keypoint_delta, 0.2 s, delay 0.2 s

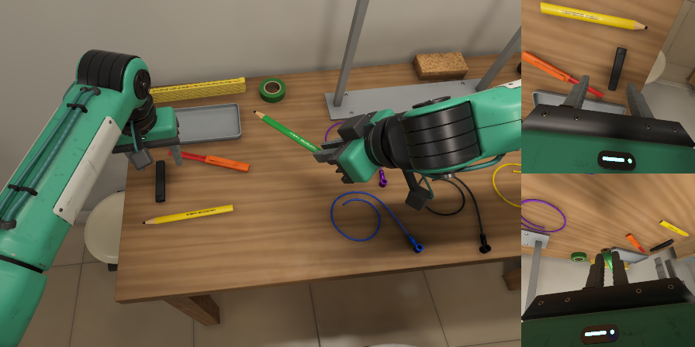R 98 489 318, -48 77 41, -64 0 -77, 13. L -203 541 336, 0 100 0, -99 0 -15, 60. Camera 617, -2 87 49, 100 2 0

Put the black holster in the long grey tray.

R500500500492499491509499510 L490504498500499502501499498
